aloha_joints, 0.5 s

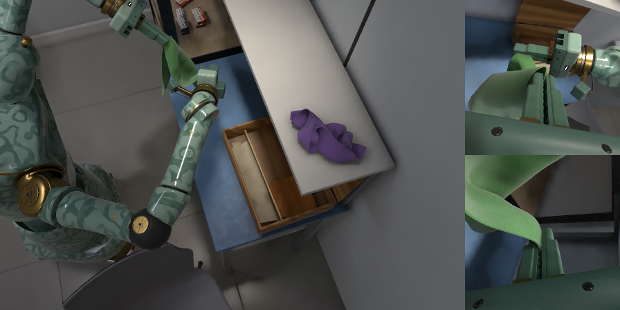R joints 133 49 -99 97 -69 36 -114, 674 -106 257, 51 76 -41, 24 33 91, 2. L joints 154 23 -92 95 -94 63 41, 568 -48 382, 56 -59 -58, -52 -80 31, 2. Torso joints 129. Base. Camera 437 -703 1144, 18 35 -92, 89 -45 0
[2.694, 0.409, -1.612, 1.664, -1.642, 1.097, 0.721, 0.02, 2.317, 0.849, -1.734, 1.695, -1.207, 0.628, -1.995, 0.02, 0.129, 0.000, 0.000, 0.000]

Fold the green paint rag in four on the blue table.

[2.594, 0.246, -1.498, 1.711, -1.913, 1.600, 1.493, 0.00, 2.315, 0.848, -1.736, 1.697, -1.209, 0.623, -1.992, 0.01, 0.130, 0.000, 0.000, 0.000]
